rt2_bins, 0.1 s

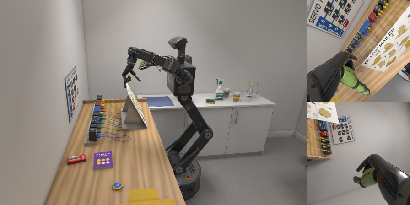R 318 -473 314, 80 -24 -54, 55 65 53, 7, tips 15 31 125, 15 62 126, 7 44 74, -10 40 66, -21 39 59. L 438 253 359, -40 17 -90, -88 18 43, 72, tips 15 12 123, 15 -106 124, 6 -43 74, -10 -40 67, -21 -39 60. Base. Camera 522 1772 781, -15 -93 -35, -99 15 3

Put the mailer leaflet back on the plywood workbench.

0 128 128 128 128 128 128 236 128 128 128 128 128 128 128 128 128 128 128 128 128 128 128 119 145 129 130 125 127 65 128 128 128 128 128 128 128 128 128 128 128 128 128 128 128 128 128 128
